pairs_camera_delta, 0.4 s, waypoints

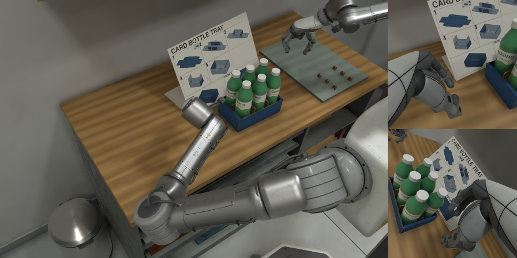R 387 -299 1389, -2 65 76, -95 -25 19, 48, tips 13 18 134, 25 82 135, 6 82 135, -11 43 70. L 34 -42 1330, 35 43 84, 53 64 -55, 6, tips 17 -35 122, 18 -67 123, 7 -47 80, -11 -43 71. Base. Camera 1115, 1 -66 -75

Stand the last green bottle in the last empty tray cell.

R: position x=+41 y=-29 z=+15 rotation rx=-0.4 ry=+0.6 rz=-0.4 grip=-1 thumb thumb_x=+0 thumb_y=+1 thumb_z=+0 index index_x=+0 index_y=+0 index_z=+0 middle middle_x=+0 middle_y=+0 middle_z=+0 ring ring_x=+0 ring_y=+0 ring_z=+2 | L: position x=+0 y=+0 z=+0 grip=+1 thumb thumb_x=+0 thumb_y=+0 thumb_z=+0 index index_x=+0 index_y=+0 index_z=+1 middle middle_x=+0 middle_y=+0 middle_z=-1 ring ring_x=+0 ring_y=+0 ring_z=-2 | base forward=+0 left=+0 turn_left=+0.0
